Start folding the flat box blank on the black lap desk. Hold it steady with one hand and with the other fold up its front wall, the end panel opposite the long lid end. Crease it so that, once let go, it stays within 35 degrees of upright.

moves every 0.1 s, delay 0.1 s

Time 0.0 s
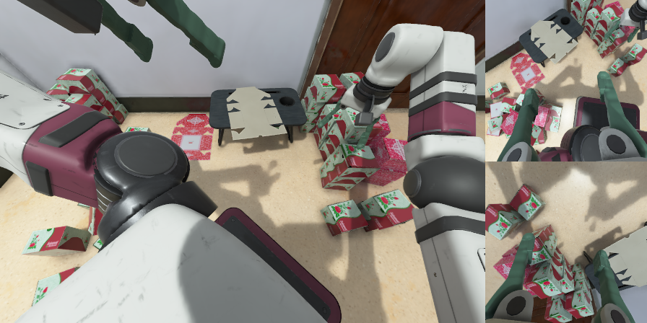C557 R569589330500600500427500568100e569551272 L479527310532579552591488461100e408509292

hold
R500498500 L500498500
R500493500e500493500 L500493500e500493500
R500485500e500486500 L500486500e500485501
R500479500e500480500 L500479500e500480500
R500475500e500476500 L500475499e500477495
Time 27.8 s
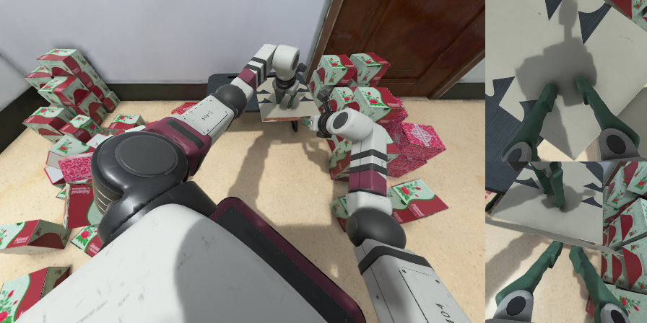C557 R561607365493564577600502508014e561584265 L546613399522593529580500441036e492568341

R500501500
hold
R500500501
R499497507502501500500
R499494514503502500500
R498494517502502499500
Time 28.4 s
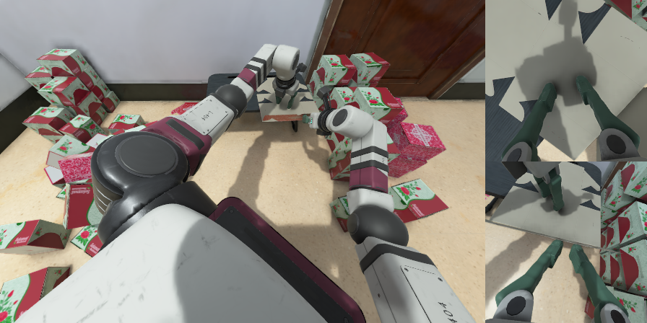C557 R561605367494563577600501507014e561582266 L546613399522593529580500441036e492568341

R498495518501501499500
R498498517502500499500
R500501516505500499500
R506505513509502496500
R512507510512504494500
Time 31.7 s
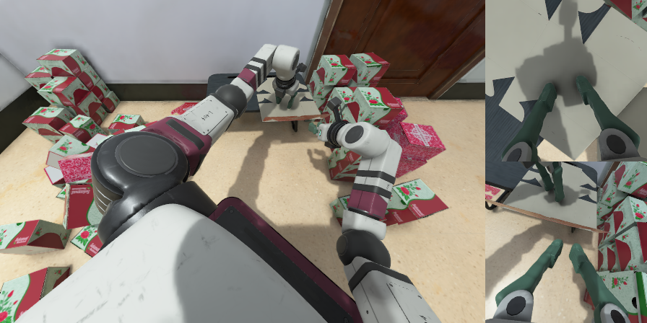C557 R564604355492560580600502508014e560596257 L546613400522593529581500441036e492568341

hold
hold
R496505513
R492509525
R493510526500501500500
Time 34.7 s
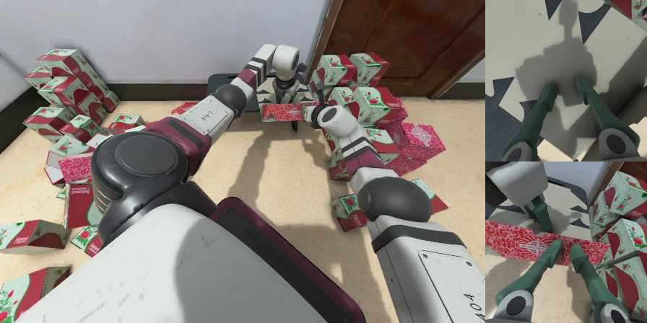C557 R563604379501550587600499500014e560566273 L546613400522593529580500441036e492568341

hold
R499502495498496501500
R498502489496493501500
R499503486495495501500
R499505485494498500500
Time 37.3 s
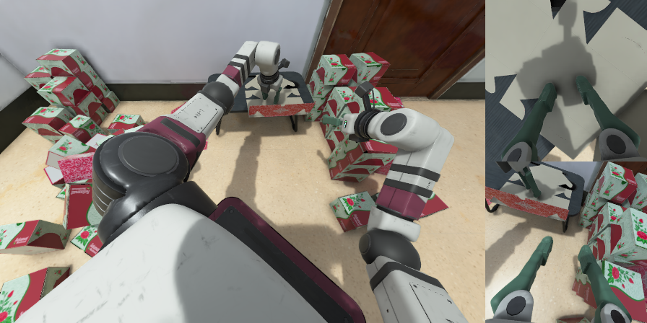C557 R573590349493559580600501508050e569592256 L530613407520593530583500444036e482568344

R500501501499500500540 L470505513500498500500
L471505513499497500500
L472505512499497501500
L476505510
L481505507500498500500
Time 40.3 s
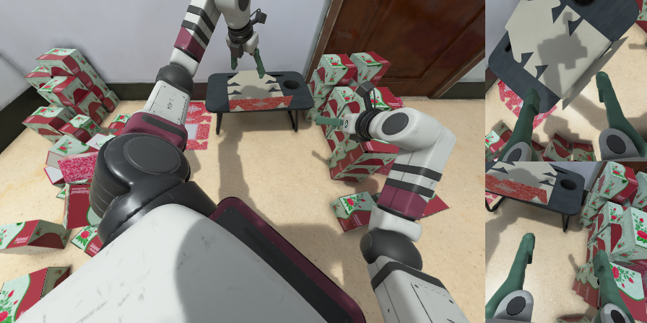C557 R573590349493560580600501508099e570591256 L505578397519593531586500449100e458559346

hold
hold
hold
hold
hold
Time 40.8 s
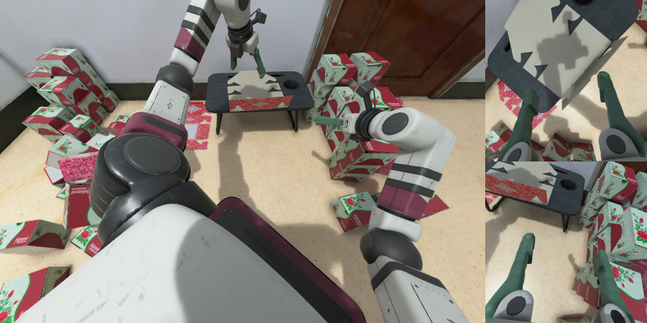C557 R573590349493560580600501508099e570591256 L505578397519593530586500449100e458559346

hold
hold
hold
hold
hold
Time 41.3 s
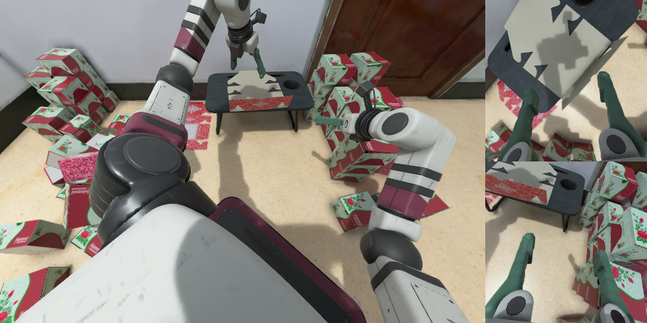C557 R573590349493560580600501508099e570591256 L505578397519593530586500449100e458559346

done
